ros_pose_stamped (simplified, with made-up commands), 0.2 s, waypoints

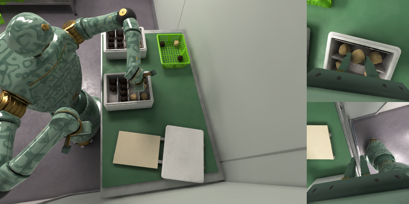R 427 -206 158, 0 0 -100, -87 -50 -1, 14. L 548 168 102, 8 30 -95, 50 -84 -22, 40. Base. Camera 720 -265 921, -8 41 -91, 92 38 9
right_pose: {position: {x: 0.4266, y: -0.2059, z: 0.1585}, orientation: {x: -0.866, y: 0.499, z: -0.001, w: 0.003}}
right_gripper: {position: 0.0140}
left_pose: {position: {x: 0.5477, y: 0.1681, z: 0.1017}, orientation: {x: -0.955, y: -0.252, z: -0.078, w: 0.135}}
left_gripper: {position: 0.0395}
base: {forward: 0.0000, left: 0.0000, turn_left: 0.000}

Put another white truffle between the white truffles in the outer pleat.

right_pose: {position: {x: 0.4265, y: -0.2056, z: 0.1587}, orientation: {x: -0.866, y: 0.499, z: -0.001, w: 0.003}}
left_pose: {position: {x: 0.5483, y: 0.1724, z: 0.0901}, orientation: {x: -0.956, y: -0.251, z: -0.079, w: 0.134}}
left_gripper: {position: 0.0388}
base: {forward: -0.0001, left: 0.0001, turn_left: 0.000}
